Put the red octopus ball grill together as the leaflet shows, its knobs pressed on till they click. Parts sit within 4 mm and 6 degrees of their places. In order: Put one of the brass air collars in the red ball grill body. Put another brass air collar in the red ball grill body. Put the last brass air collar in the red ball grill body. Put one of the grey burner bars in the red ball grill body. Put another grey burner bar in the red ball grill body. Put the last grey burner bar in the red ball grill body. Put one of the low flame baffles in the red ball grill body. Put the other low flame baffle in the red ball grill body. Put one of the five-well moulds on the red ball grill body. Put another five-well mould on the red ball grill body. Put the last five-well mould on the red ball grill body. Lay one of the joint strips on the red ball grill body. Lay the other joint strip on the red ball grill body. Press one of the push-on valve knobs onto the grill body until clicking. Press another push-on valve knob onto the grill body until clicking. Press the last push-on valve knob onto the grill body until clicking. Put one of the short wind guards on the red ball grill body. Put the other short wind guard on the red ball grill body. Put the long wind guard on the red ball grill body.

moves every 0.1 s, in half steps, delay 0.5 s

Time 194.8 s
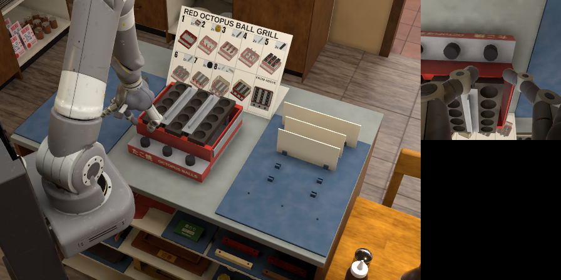C547 R442794544505599512412499547036t500469676i530625657m500529678r470625657e443640487

Rt500487495
Rt500495498i500500499
Rm500502500
R512490500500504500500t500507499i500491500m500491500r500491500
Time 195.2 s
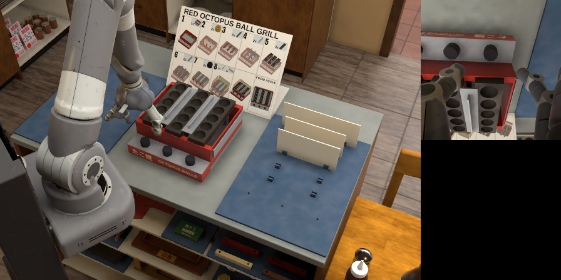C547 R442795544505599512412499547120t500428682i530599676m500570683r470601673e443640487

R533472498500512500500t500512500i500487500m500488500r500487500e506488473
R553468495501518503500t500512500i500488500m500489500r500489500e512486466
R564478492501522503500t500509500i500489500m500490500r500489500e520492472
R570488493501524503500t500507500i500488500m500489500r500489500
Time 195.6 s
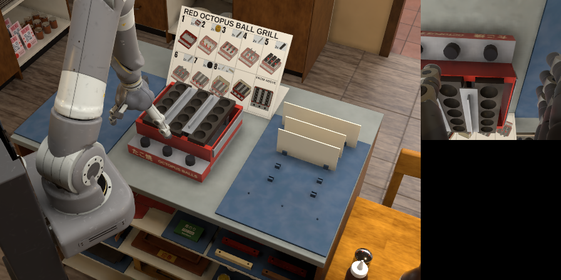C547 R442795544505599512412499547152t500409676i530591678m500590678r470591678e443640487

R571492496501524503500t500506500i500489500m500489500r500489500
R571496496502524501500t500506500i500489500m500489500r500489500
R570498493504524502500t500507500i500488500m500489500r500489500
R570498493504524502500t500508500i500488500m500489500r500489500
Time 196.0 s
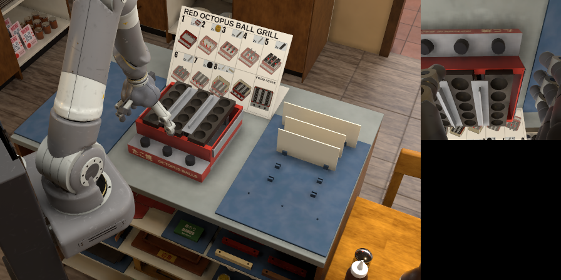C547 R449790544505599512416498554137t500419676i530579678m500579678r470579678e445638482

R572498494501524503500t500509499i500488500m500489500r500489500
R572498494501522503500t500509499i500488500m500489500r500489500
R572498494502524501500t500510500i500488500m500489500r500488500
R570500493502524501500t500510500i500488500m500488500r500488500
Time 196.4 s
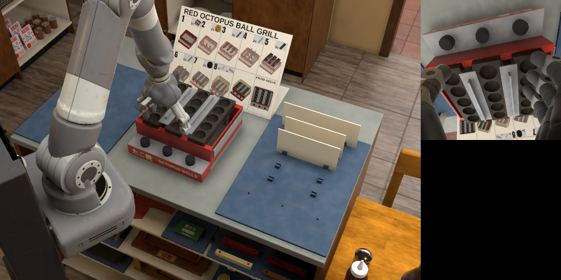C547 R465788542506599512427496568117t500426677i530566678m500566678r470566678e451639478

R569500495504524502500t500511500i500488500m500488500r500488500
R571498496504524502500t500510500i500488500m500488500r500488500
R572498494501524503500t500511500i500488500m500488500r500488500
R572498494501524503500t500512500i500487500m500487500r500487500
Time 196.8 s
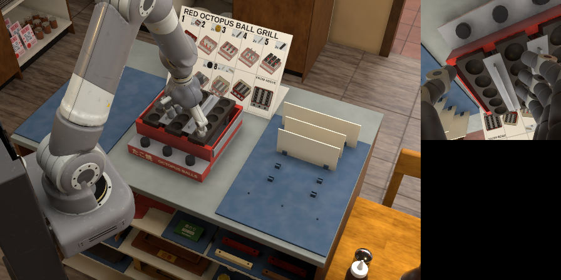C547 R481787541505599512441493580094t500435676i530551678m500553678r470553678e458640476

R570498493504524502500t500512500i500488500m500487500r500487500
R570498493504524502500t500512500i500488500m500487500r500487500
R569498495504522502500t500512500i500494500m500494500r500494500
R571500496502524501500t500513500i500495500m500494500r500494500
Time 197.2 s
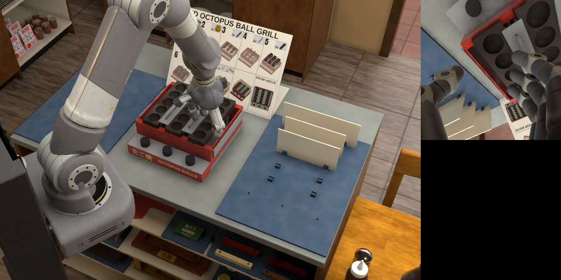C547 R496787540506599513457491590069t500446676i530537678m500539678r470539678e464643475

R572500494502524501500t500513500
R570498493503524504500t500513500
R570498493503524504500t500504499i500498499m500497499r500497499
R572498494504524502500t500511496i500494498m500493498r500493498
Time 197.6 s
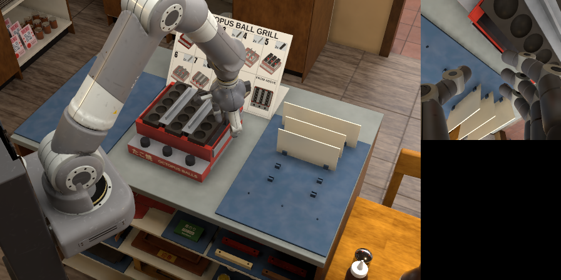C547 R512787539506599513475489596042t500459676i530522678m500524679r470524679e470646474

R571500496504524502500t500503499i500499499m500499499r500499499
R569498495502522501500t500509498i500496499m500496499r500496499
R570500493502522501500t500499502i500503501m500503501r500503501
R572500494504524502500t500501500i500501500m500501500r500501500
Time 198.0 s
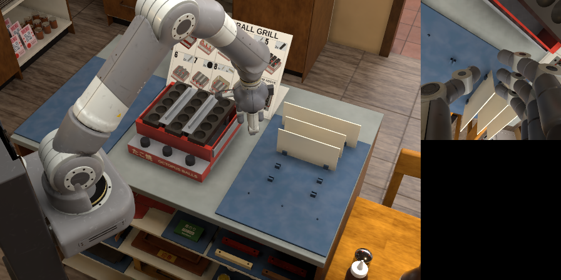C547 R530787537506599513496487599020t500475676i530518678m500518679r470518678e479652473

R571502496503524504500t500498502i500503501m500503501r500503501
R570506493503524504500t500499501
R569510495504524502500
R562516495502520501500
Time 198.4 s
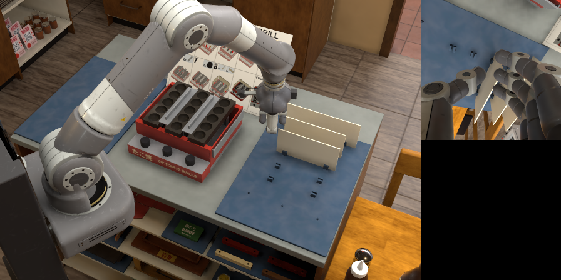C547 R546786536506599514514485598010t500482674i530514677m500514677r470514677e485658474

R548528497502516501500
R529526498503510499500
R513512498501504498500
R501500498
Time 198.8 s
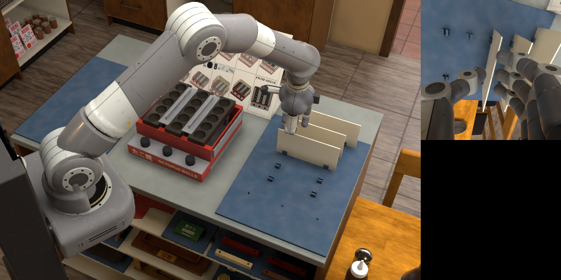C547 R560787535506599514531485594013t500480676i530517678m500517678r470517678e490665475

hold
hold
R500516500
R500530500
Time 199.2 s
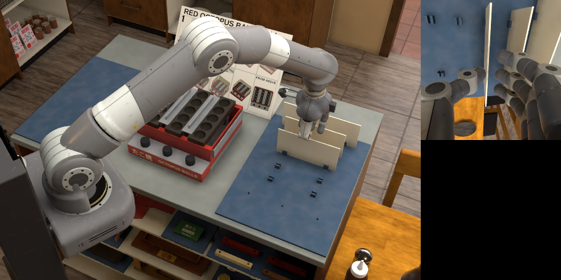C547 R571793534506599515543484589014t500480676i530517678m500517678r470517678e496674477

R500534500498500499500
R500530500
R500526500
R500518500
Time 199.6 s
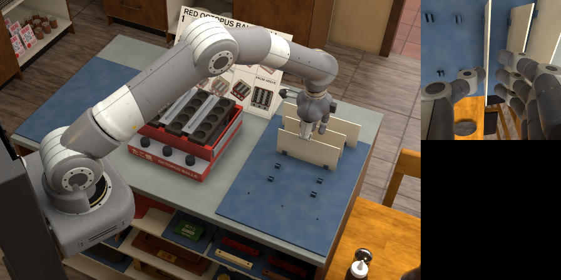C547 R571793534507599515543484589014t500480676i530517678m500517678r470517678e497674477

hold
hold
hold
R500500500t500505500i500495500m500495500r500495500
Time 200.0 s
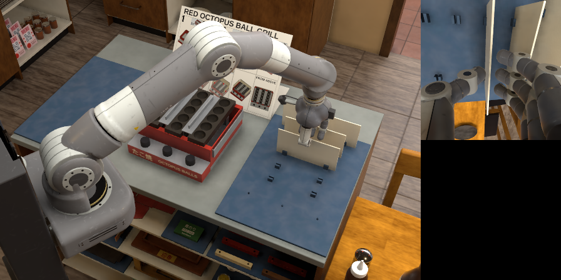C547 R571800534507599514543484589014t500480676i530517678m500517678r470517678e498678478

hold
Rt500505500i500495500m500495500r500495500
Rt500505500i500495500m500494500r500495500
Rt500505500i500495500m500495500r500495500
